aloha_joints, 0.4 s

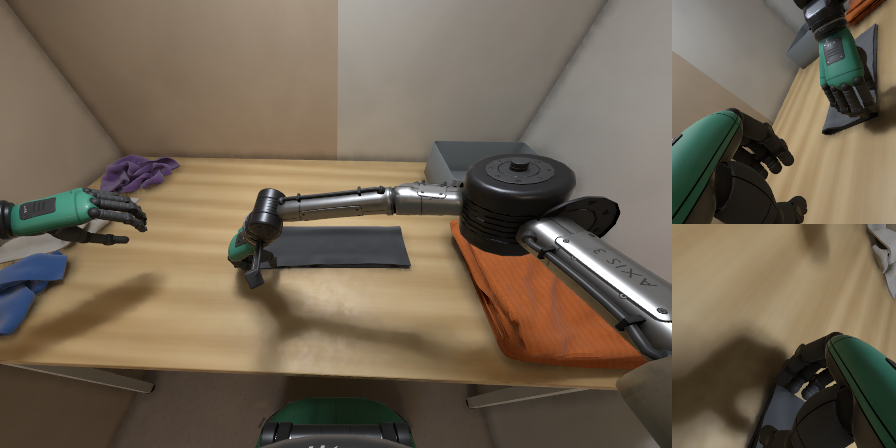R joints 90 2 -103 84 72 -48 -3, 436 181 31, 23 -17 -96, 5 99 -16, 40, tips 15 19 124, 21 74 125, 4 75 125, -13 75 121, -28 77 110. L joints 61 103 -72 99 164 -52 -105, 432 414 155, 36 -27 -89, -41 81 -42, 31, tips 15 -24 124, 21 -69 125, 4 -69 125, -13 -70 122, -28 -72 109. Torso joints 245. Base. Head 0 40. Camera 138 0 496, 68 0 -73, 0 -100 0
[1.056, 1.790, -1.260, 1.726, 2.870, -0.906, -1.840, 0.32, 0.015, -0.024, 0.124, 0.021, -0.069, 0.125, 0.004, -0.069, 0.125, -0.013, -0.070, 0.122, -0.028, -0.072, 0.109, 1.564, 0.035, -1.789, 1.462, 1.250, -0.841, -0.059, 0.42, 0.015, 0.019, 0.124, 0.021, 0.074, 0.125, 0.004, 0.075, 0.125, -0.013, 0.075, 0.121, -0.028, 0.077, 0.110, 0.245, 0.000, 0.000, 0.000, 0.000, 0.699]

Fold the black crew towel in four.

[1.056, 1.790, -1.260, 1.726, 2.870, -0.906, -1.840, 0.32, 0.015, -0.024, 0.124, 0.021, -0.069, 0.125, 0.004, -0.069, 0.125, -0.013, -0.070, 0.122, -0.028, -0.072, 0.109, 1.577, 0.031, -1.773, 1.467, 1.263, -0.860, -0.060, 0.42, 0.015, 0.019, 0.124, 0.021, 0.074, 0.125, 0.004, 0.074, 0.125, -0.013, 0.075, 0.121, -0.028, 0.077, 0.110, 0.245, 0.000, 0.000, 0.000, 0.000, 0.698]
